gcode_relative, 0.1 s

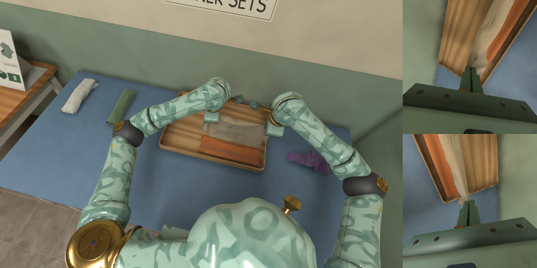R 579 -114 268, 38 -1 -92, 92 0 38, 2. L 579 103 267, 39 5 -92, -91 -14 -39, 2. Base. Camera 103 63 874, 53 8 -85, 23 -97 5

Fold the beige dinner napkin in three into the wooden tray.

T1 G91 G1 X13.0 Y-1.8 Z-1.1 A0.0 B-0.7 C-0.4 S4.0
T2 G91 G1 X12.5 Y-2.4 Z-1.1 A0.1 B-0.6 C1.7 S0.0
